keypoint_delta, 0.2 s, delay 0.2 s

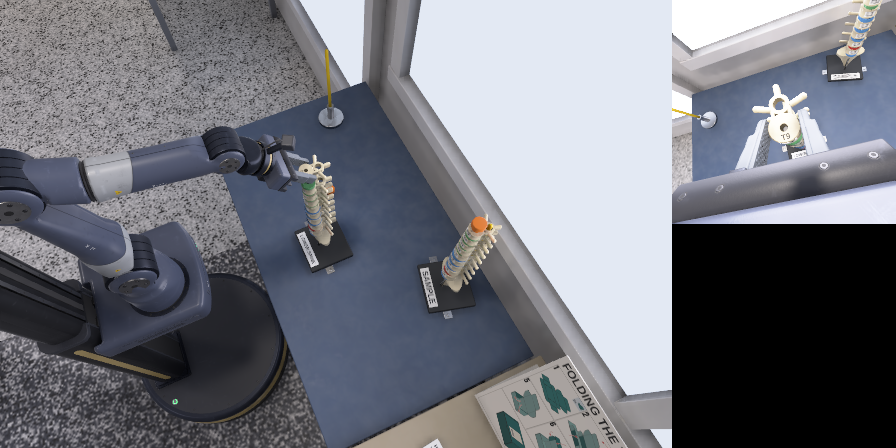R -92 839 524, 61 75 26, 40 0 -92, 36. Base. Camera 1287, -3 91 42, 100 3 0

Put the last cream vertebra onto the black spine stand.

R500530500503499492495499510 B500500500
